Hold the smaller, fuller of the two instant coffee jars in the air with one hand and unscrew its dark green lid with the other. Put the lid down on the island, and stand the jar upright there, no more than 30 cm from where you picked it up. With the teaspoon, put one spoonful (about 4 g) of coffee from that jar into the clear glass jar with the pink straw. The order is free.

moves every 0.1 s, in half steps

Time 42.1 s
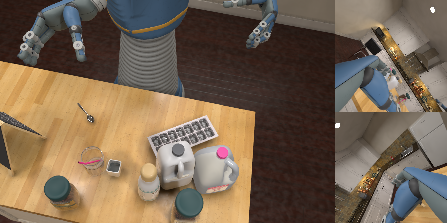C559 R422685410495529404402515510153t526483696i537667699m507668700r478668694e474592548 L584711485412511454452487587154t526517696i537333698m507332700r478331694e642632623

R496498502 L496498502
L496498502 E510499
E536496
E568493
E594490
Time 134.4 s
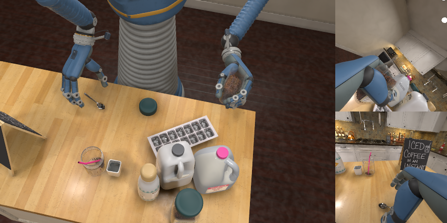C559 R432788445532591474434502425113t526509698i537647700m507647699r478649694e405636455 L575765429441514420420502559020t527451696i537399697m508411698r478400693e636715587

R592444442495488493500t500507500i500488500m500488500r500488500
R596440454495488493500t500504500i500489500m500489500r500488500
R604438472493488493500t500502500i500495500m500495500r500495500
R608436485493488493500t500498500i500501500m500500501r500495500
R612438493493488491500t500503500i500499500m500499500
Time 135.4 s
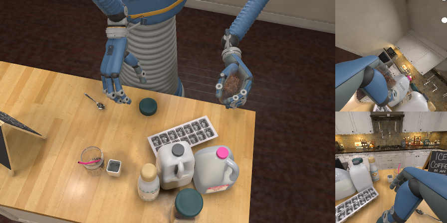C559 R482762434546585474448502415092t526516698i537634700m507634700r478634694e428611463 L575765429441514420420502559020t527451696i537399697m508411698r478400693e636715587

R611436499496486489500
R613436504496488489500e537470522
R614436512493486491500
R615438518493486491500
R612438522495486491500
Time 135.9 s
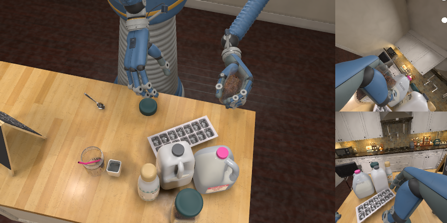C559 R508748435554581476456502410092t526516698i537634700m507634700r478634694e438602469 L575765429441514420420502559020t527451696i537399697m508411698r478400693e636715586

R611440526496488489500
R611438526496488489500
R611438526496486489500
R613438526495486491500
R613438528495486491500
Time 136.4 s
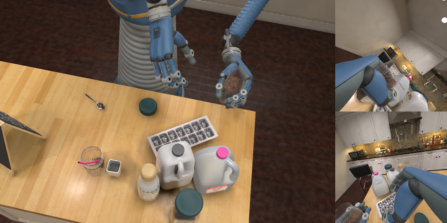C559 R534735440560577478464502407092t526516698i537634700m507634700r478634694e449595476 L575765429441514420420502559020t527451696i537399697m508411698r478400693e636715586

R613438526495486491500
R611438526495486491500
R603442524495488491500
R592448522495490491500
R570458517497492491500
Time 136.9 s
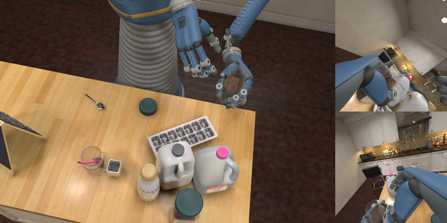C559 R558722445566573481472500404092t526516698i537634700m507634700r478634694e459589484 L575765429441514420420502559020t527451696i537399697m508411698r478400693e636715586

R549468512497492493500
R523482508
hold
hold
hold
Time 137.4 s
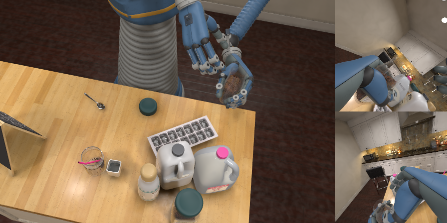C559 R563719446568571482475500403092t526516698i537634700m507634700r478634694e460589486 L575765429441514420420502559020t527451696i537399697m508411698r478400693e636715586

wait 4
R498498502
hold
hold
hold
R506506501
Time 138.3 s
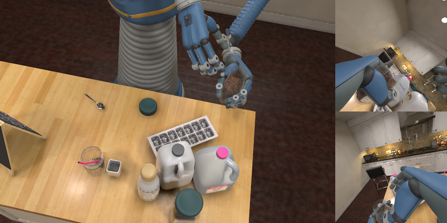C559 R563720446568571483475500403092t526516698i537634700m507634700r478634694e460589485 L575765429441514420420502559020t527451696i537399697m508411698r478400693e636715586

R516516499
R533532495
R546544491
R552552490
R552552490
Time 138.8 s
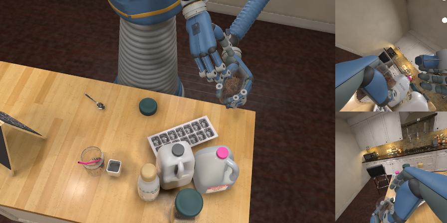C559 R572729444568571483475500403092t526516698i537634700m507634700r478634694e469596483 L575765429441514420419502559020t527451696i537399697m508411698r478400693e636715586

R546544491
R537538494
R531532495
R527530496
R523522496
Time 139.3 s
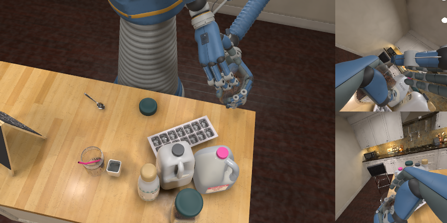C559 R581738442568571483475500403092t526516698i537634700m507634700r478634694e479605480 L575765429441514420419502559020t527451696i537399697m508411698r478400693e636715586

R517514497
R508506499
hold
hold
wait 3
R496498499
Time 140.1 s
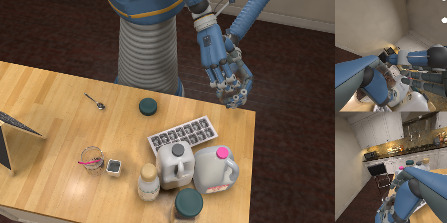C559 R583740441568571483475500403092t526516698i537634700m507634700r478634694e482608480 L575765429441514420420502559020t527451696i537399697m508411698r478400693e636715587

hold
R496496501
hold
hold
hold
Rt500504500i500496500m500496500r500496500
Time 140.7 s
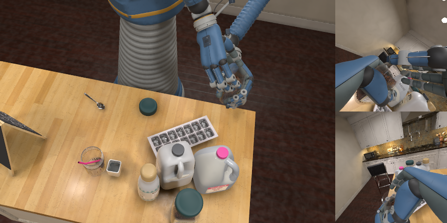C559 R582740441568571483475500403092t526516698i537634700m507634700r478634694e481608480 L575765429441514420420502559020t527451696i537399697m508411698r478400693e636715586

Rt500505500i500495500m500495500r500495500
Rt500505500i500495500m500495500r500495500
Rt500504500i500495500m500495500r500495500
Rt500504500i500495500m500495500r500495500
Rt500504500i500495500m500495500r500495500
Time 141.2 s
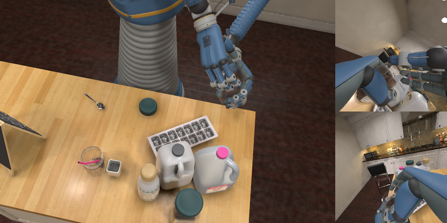C559 R582740441568571483475500403077t527523698i537626700m507626700r478626694e481608480 L575765429441514420420502559020t527451696i537399697m508411698r478400693e636715586

Rt500504500i500495500m500495500r500495500
Rt500504500i500495500m500495500r500495500
Rt500499500i500495500m500495500r500495500
Ri500495500m500495500r500495500
Ri500495500m500495500r499495500
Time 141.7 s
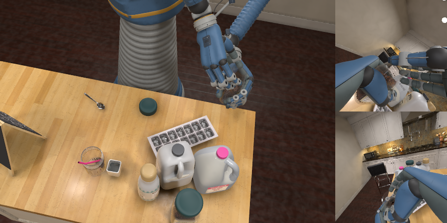C559 R582740441568571483475500403068t527524698i537618700m507618700r478618694e481608480 L575765429441514420420502559020t527451696i537399697m508411698r478400693e636715586

Ri500495500m500495500r499495500
Ri500499500m500501500r500495500
Rt501513499i500494499m500497499r500496500
Rt501526497i500488498m500494498
Rt502534494i500482496m500490497
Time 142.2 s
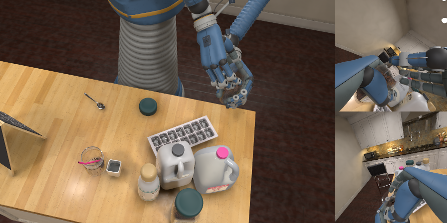C559 R582740441568571483475500403063t527527698i537616700m507617700r478612694e481608480 L575765429441514420420502559020t527451696i537399697m508411698r478400693e636715586

hold
Rt502533493i500479495m501487497r500497500
hold
hold
L498496502500500500500t501488497i500506499m500503499r500501500
Lt501500500i500501500m500501500r500501500
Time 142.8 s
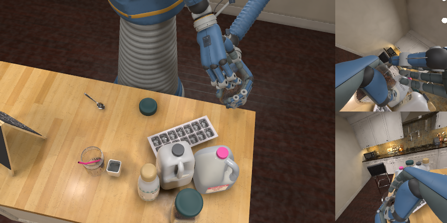C559 R582740441568571482475500403062t527528698i537616700m507617700r478609694e481608480 L575765429442513420419502559021t527452696i537399698m508411698r478400693e636715586

Lt500501500i500499500m500498500r500498500
L497496504500500498500t500501500i500498500m500497500r500497500
Lt500502500i500497500m500496500r500495500
Lt500508501i500491501m500490500r500490500
Lt500521501i500478501m500470500r500485501
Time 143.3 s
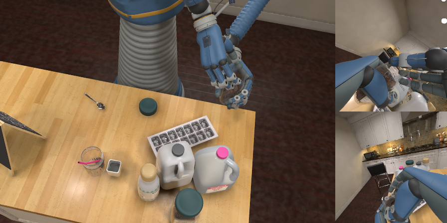C559 R582740441568571483475500403062t526528698i537616700m507617700r478609694e481608480 L575764429442513420419502559037t527459697i537390699m508402698r478391693e636715587

L498498502t500528501i500470501m500465501r500478501
Lt500529501i500471501m500475501r500476501
Lt500523501i500479501m500477501r500475500
Lt500512500i500491500m500483500r500483500
Lt500503500i500499500
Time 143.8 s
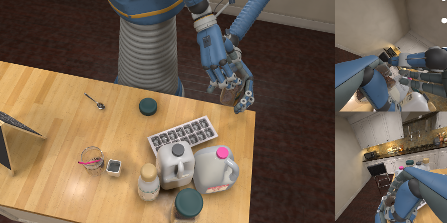C559 R583740441568571483475500403062t526528698i537616700m507617700r478609694e482608480 L575765429442514420419502559112t526495698i537355700m507358700r478357694e636715586

hold
hold
hold
Rt504533494
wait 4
L496496501
L494496501
hold
hold
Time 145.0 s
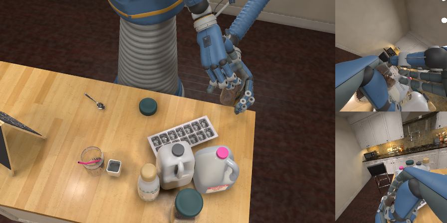C559 R583740441568571483475500403062t526528698i537616700m507617700r478609694e481608480 L575765429442514420419502559112t526494698i537356700m507356699r478356694e636715586

hold
L503496509t500504500i500496500m500496500r500496500
L508496515t500505500i500495500m500495500r500495500
Rt505533493 L520496529
L528496541
L538496555500502500500
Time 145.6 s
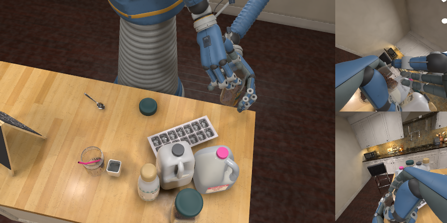C559 R583740441568571483475500403062t527528698i537616700m507617700r478609694e481608480 L578765433442514420419502559121t526499698i537352700m507351699r478351694e638714590

L544496566
L551496577
L556496584e536494579
L558496584
L556496580
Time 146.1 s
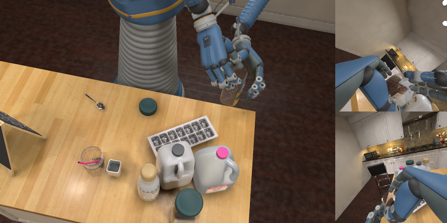C559 R583740441568571483475500403062t527528698i537616700m507617700r478609694e481608480 L590765450442515420419502559121t526499698i537352700m507351699r478351694e648710607

L543494563
L529496545
L510496524
hold
L496496501
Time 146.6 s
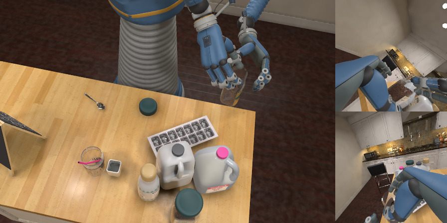C559 R583740441568571483475500403062t527528698i537616700m507617700r478609694e481608480 L597765459441514420420502560121t526499698i537352700m507351699r478351694e651708616

hold
hold
R486492498500502498500
R471488489500506498500
R451484478500508500500
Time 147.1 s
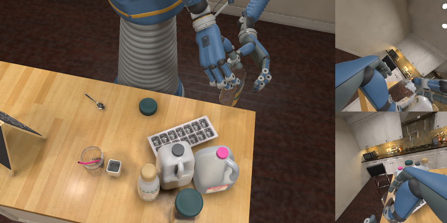C559 R580739440568571481473500404062t527528698i537616700m507617700r478609694e480608479 L597765459441514420420502560121t526499698i537352700m507351699r478351694e651708616

R432478469500512500500
R411474460500514500500
R394468453500518500500
R385466447500520500500
R383466445500522500500
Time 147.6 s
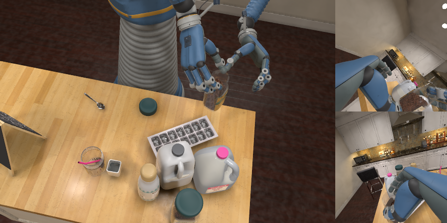C559 R559734429566570473461500408062t527528698i537616700m507617700r478609694e468602477 L597765459441514420420502560121t526499698i537352700m507351699r478351694e651708616

R383468443500522500500
R383468445500522500500
R381468445500522502500 L498496502
R381466445500522502500e428484493
R383468445500522502500e430486493
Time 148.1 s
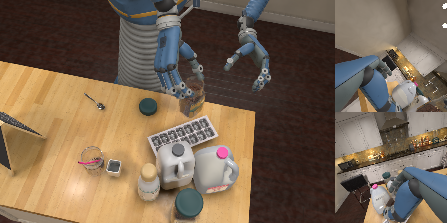C559 R533727416560571463447501415062t527528698i537616700m507617700r478609694e450595476 L597765459441514420420502560121t526499698i537352700m507351699r478351694e651708617

R383468443500522500500e432488497 L498496502
R383468443500522500500e437486504
R383468443500522500500e438488506
R386466442498524502500e443490505
R388468440498524502500e447494504
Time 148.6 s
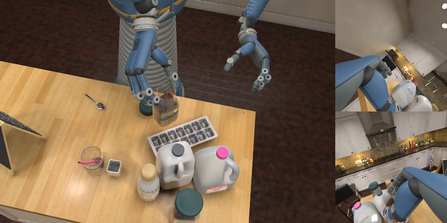C559 R507722402554571454434501425062t527528698i537616700m507617700r478609694e432591477 L597765459441514420420502560121t526499698i537352700m507351699r478351694e651708616

R390472438498522502500e453498503
R391476434500522502500
R391478432500524502500
R392478430498524502500
R394478429498524502500
